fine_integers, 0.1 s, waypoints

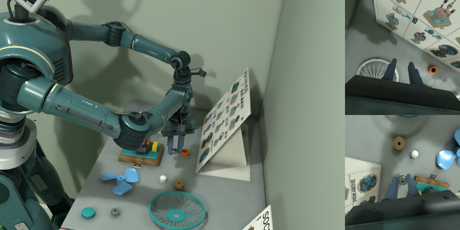R 504 -31 89, 1 0 -100, -98 -21 -1, 24. L 586 238 112, 21 0 -98, 3 -100 0, 32. Base. Camera 273 -1269 882, 15 87 -46, 99 -13 8
50432,-3081,8898,-24412,19712,-56,2351,58586,23809,11163,-31222,-475,-3285,3214,0,0,0

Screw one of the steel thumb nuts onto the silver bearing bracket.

41206,3125,12104,-26746,16428,93,43,58587,23815,11167,-31218,-645,-3266,3214,67,-38,0
